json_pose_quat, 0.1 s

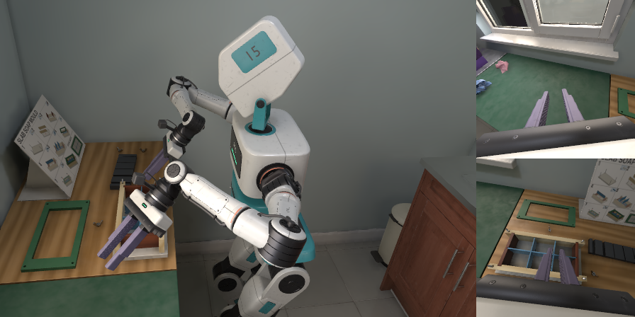R 437 -86 193, 61 1 -79, 2 -100 0, 18. L 512 409 285, 66 38 -64, 51 -86 1, 34. Base. Camera 372 1125 1004, -18 -84 -52, -98 16 7
{"right": {"position": [0.437, -0.086, 0.193], "rotation": [0.003, -0.946, -0.010, -0.325], "gripper": 0.018}, "left": {"position": [0.512, 0.409, 0.285], "rotation": [0.108, -0.874, -0.239, -0.410], "gripper": 0.034}, "base": [0.000, 0.000, 0.000]}

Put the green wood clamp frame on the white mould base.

{"right": {"position": [0.437, -0.086, 0.192], "rotation": [0.004, -0.946, -0.010, -0.325]}, "left": {"position": [0.513, 0.408, 0.285], "rotation": [0.107, -0.874, -0.239, -0.409]}, "base": [0.018, 0.000, 0.000]}
